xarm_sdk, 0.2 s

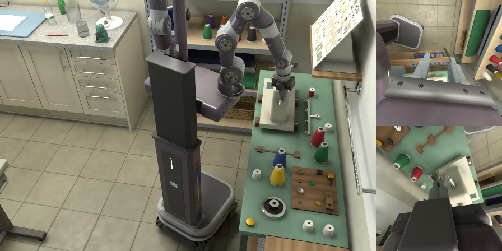R 181 -401 308, 15 -8 -99, -1 100 -8, 4. L 295 250 425, 14 4 -99, 97 21 14, 44. Base. Camera -1203 -873 1418, 59 45 -67, 57 -82 -4
right.set_servo_cartesian([180.9, -400.9, 308.0, -175.2, 8.3, -178.6])
right.set_gripper_position(40)
left.set_servo_cartesian([295.1, 250.2, 425.2, 171.9, -0.5, 102.5])
left.set_gripper_position(397)
base.move(0.0, 0.0, 0.0)

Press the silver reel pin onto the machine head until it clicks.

right.set_servo_cartesian([206.4, -386.6, 325.7, -176.8, 10.0, -169.9])
right.set_gripper_position(0)
left.set_servo_cartesian([295.2, 250.0, 424.9, 171.9, -0.5, 102.5])
base.move(-0.2, -0.1, 0.0)
